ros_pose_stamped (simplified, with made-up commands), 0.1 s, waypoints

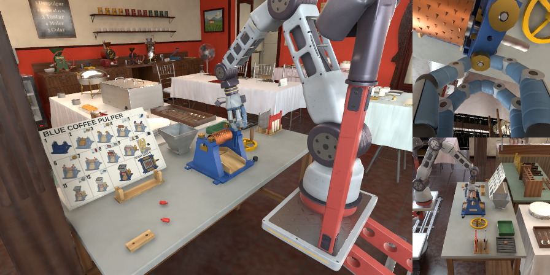R 735 -118 179, -25 -9 -96, 38 -93 -1, 19, tips 17 -18 146, 18 17 146, -18 5 142, -18 -5 142. Base. Camera 107 699 550, 67 -64 -38, -70 -71 -3
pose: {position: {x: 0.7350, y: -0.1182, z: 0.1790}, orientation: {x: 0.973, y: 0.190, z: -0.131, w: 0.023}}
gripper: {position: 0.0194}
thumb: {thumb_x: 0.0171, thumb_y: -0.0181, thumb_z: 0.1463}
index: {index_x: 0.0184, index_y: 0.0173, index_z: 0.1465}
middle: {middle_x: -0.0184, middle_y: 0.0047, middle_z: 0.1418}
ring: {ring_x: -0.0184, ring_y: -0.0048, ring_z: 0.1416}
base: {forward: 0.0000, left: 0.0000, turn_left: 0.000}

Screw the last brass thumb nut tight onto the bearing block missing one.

pose: {position: {x: 0.7337, y: -0.1144, z: 0.1789}, orientation: {x: 0.989, y: 0.068, z: -0.133, w: 0.007}}
gripper: {position: 0.0048}
thumb: {thumb_x: 0.0184, thumb_y: 0.0125, thumb_z: 0.1296}
index: {index_x: 0.0184, index_y: -0.0245, index_z: 0.1207}
middle: {middle_x: -0.0184, middle_y: -0.0229, middle_z: 0.1231}
ring: {ring_x: -0.0184, ring_y: 0.0226, ring_z: 0.1238}
base: {forward: 0.0000, left: 0.0005, turn_left: 0.000}
